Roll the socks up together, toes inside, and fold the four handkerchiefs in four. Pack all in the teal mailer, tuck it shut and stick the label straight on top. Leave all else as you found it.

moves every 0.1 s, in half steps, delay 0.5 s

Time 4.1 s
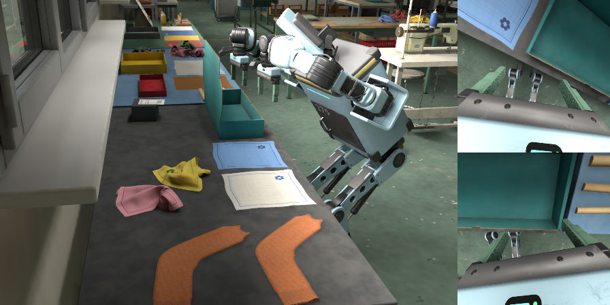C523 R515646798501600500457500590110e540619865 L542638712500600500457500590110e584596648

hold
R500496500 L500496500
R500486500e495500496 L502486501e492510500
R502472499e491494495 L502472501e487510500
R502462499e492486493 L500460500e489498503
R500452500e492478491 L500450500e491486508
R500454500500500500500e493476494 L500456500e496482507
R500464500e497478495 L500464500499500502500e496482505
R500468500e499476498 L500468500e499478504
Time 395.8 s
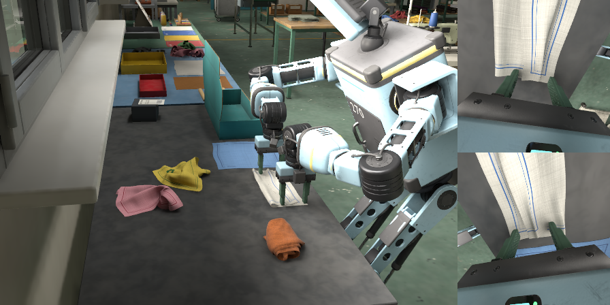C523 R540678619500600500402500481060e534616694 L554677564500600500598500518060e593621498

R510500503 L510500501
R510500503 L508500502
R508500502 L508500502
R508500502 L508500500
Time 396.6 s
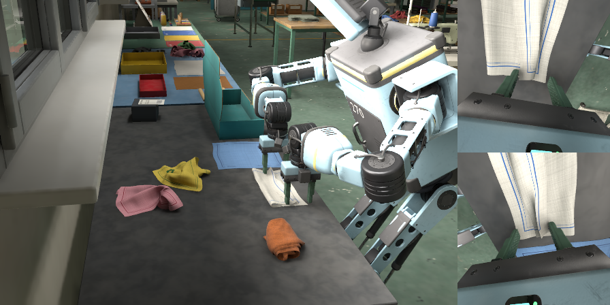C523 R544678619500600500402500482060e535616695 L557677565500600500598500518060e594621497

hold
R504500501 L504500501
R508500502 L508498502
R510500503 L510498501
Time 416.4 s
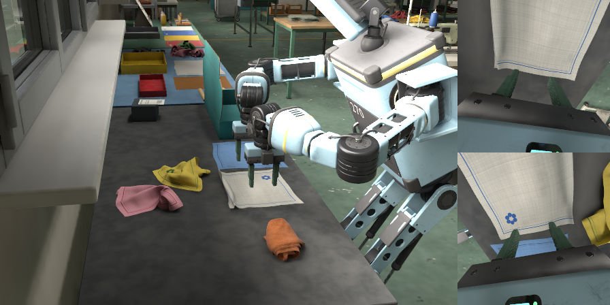C523 R520663611500600500402500482060e533607686 L529663564500600500598500518060e580614507

R494544507500496500500 L498542506500496500500
R494540507 L500540506
R497524503 L501524504
R499508502
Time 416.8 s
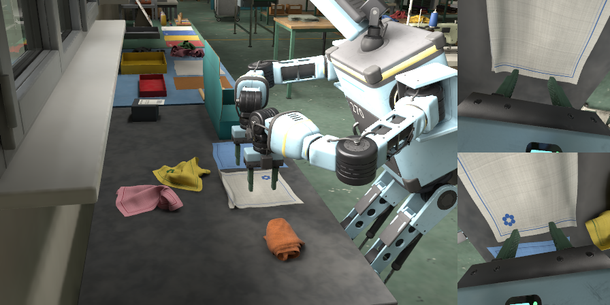C523 R519669612500600500402500481060e533610687 L529669565500600500598500519060e580617508

R500500500 L500500500
hold
hold
R500504500 L501506498500498500500
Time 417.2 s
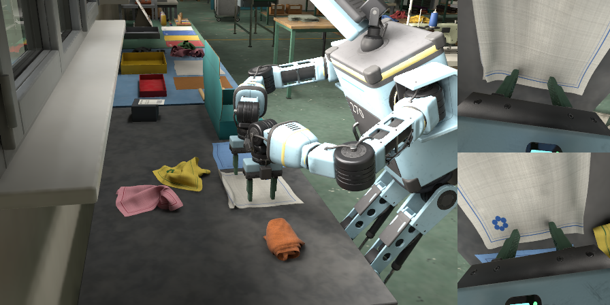C523 R518677613500600500402500479060e534614687 L528676566501600500598499521060e580621509

R500508500 L501510498
R500510500 L501510498
R500508500 L498508499
R500508500 L500508500
hold
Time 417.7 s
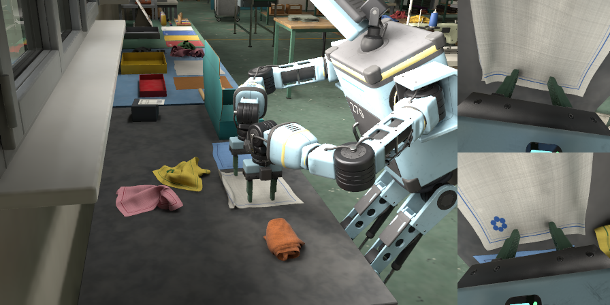C523 R518677613500600500402500479060e534615687 L528677566500600500598500521060e580621509

hold
R500508500 L500506500
hold
R500508500499500502493 L500506500502500501492
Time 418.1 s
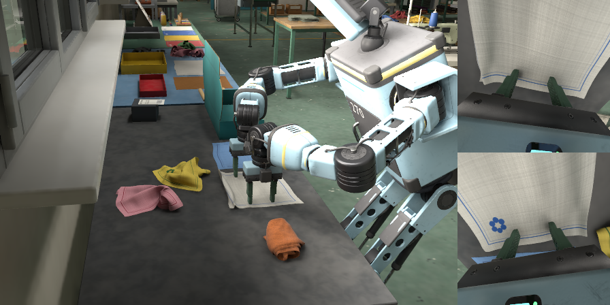C523 R518678613500600500402500479060e534615687 L529678566500600500598500522060e580622509

hold
hold
R498506499
R498506499500500500495 L499506498500500500496
hold
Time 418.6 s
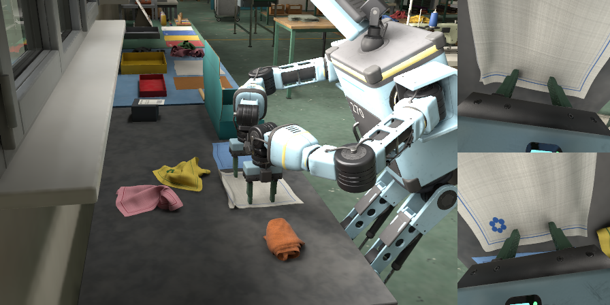C523 R518678613500600500402500479053e534615687 L529678566500600500598500522053e580622509

R498506501499500502494 L500506500500500500493
hold
hold
R499508502
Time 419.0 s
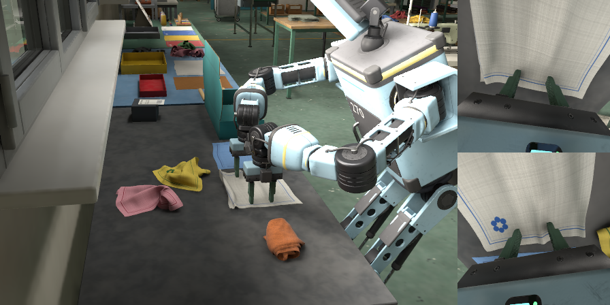C523 R519678613500600500402500479048e534615687 L529678566500600501598500522048e580622509

R499508502500500500494 L500506500500500500495
hold
R498506501500500500495 L498506499500500500494
hold
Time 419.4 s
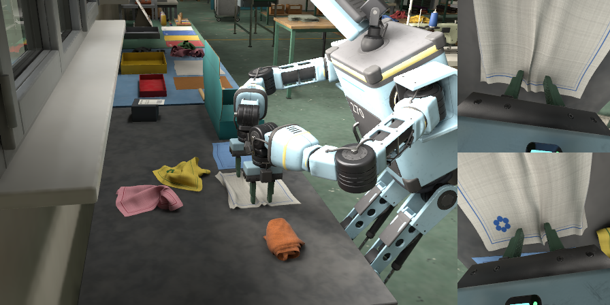C523 R518678613500600500402500479042e534615687 L529678566500600501598500522041e580622509

R498508501499502502494 L500508500500500500495
L500506500
R498508501502500501494 L500506500501500498494
hold
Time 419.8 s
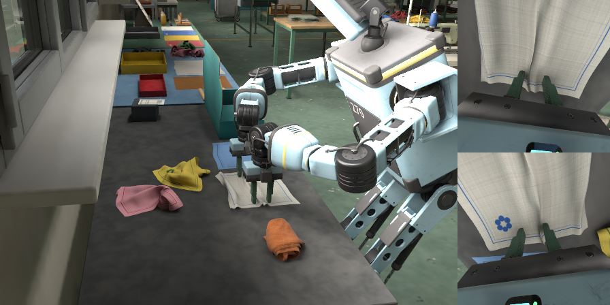C523 R519678613500600500402500478032e534615687 L529678566499600500598500522031e580622509

R498506499500500500494 L498506499500500500494
hold
hold
R499508502
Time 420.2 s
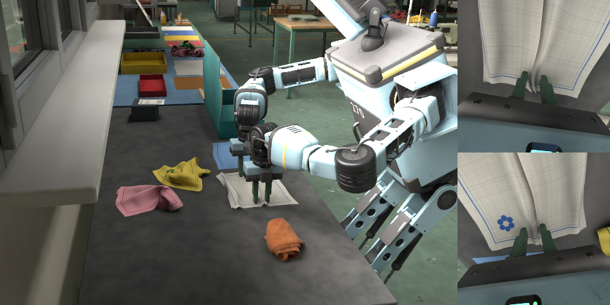C523 R519678613500600500402500479021e534615687 L529678566500600500598500522021e580622509

R499508502500500500495 L501506498500500500495
hold
R498508501500500500497 L500508500500500500497
hold
L500506500
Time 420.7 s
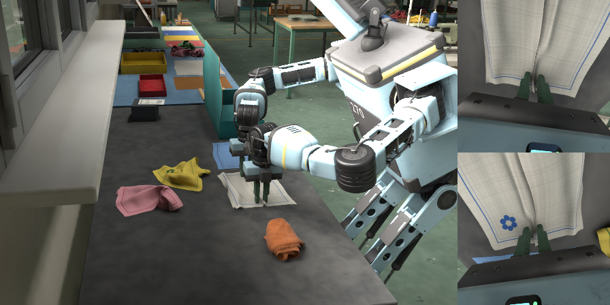C523 R518678613500600500402500479015e534615687 L528678566500600500598500522015e580622509

R500506500 L500506500501500498495
hold
R500508500
hold
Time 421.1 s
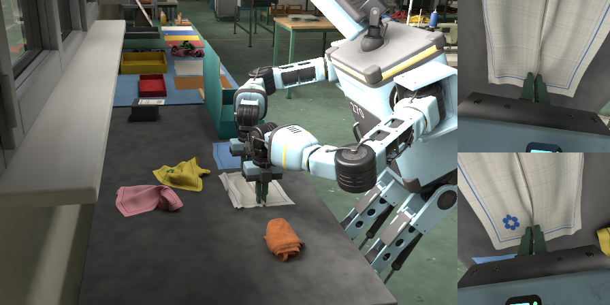C523 R518678613500600500402500479005e534615687 L528678566499600500598501522005e580622509

hold
hold
hold
R499506502 L500508500
